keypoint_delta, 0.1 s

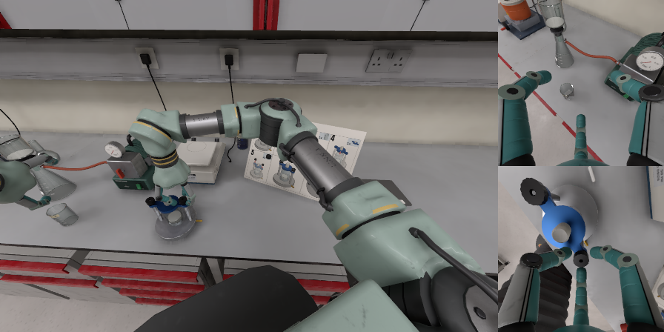R -208 414 332, 0 100 0, 87 0 50, 34, tips 0 -25 146, 22 12 146, -21 13 147. L -563 306 307, -50 57 65, 51 -41 76, 100, tips 0 58 147, 50 -29 147, -50 -29 147. Base. Head -24 40. Camera 553, 0 64 76, 100 0 0

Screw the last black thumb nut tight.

R499502501531501481470501517t500504500i496498500m503497500 L500500500502498503497502496t500500500i500500500m500500500 B500500500
